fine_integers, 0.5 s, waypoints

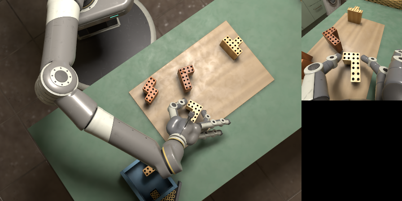R 580 251 86, -49 57 -66, 76 65 0, 57, tips 0 -43 175, 30 121 160, 0 38 177, -30 122 160. Base. Camera 675 68 1355, -14 4 -99, 33 94 -1
57960,25104,8606,-9762,-21192,-4369,5713,0,-4276,17527,3034,12104,16034,0,3767,17725,-3034,12161,15985,0,0,0

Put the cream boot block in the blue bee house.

57995,25114,7825,-9777,-21211,-4382,3341,0,-1521,16818,3034,11491,16500,0,-194,16345,-3034,11524,16472,7,1,1
